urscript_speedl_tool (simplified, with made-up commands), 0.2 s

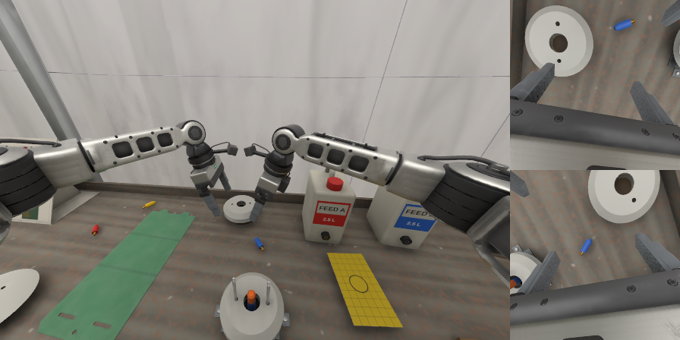R 16 322 386, -29 95 9, 33 1 94, 110. L -99 323 410, 31 95 -3, -9 0 -100, 110. Base. Camera 458, 0 48 88, 100 0 0

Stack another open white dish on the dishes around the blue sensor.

right: speedl(in_tool([0.068, 0.191, 0.084, 0.02, 0.02, -0.12]), a=5)
right: rq_move(0)
left: speedl(in_tool([-0.063, -0.197, 0.041, 0.03, -0.01, -0.11]), a=5)
left: rq_move(0)
set_base([0.000, 0.000, 0.00])
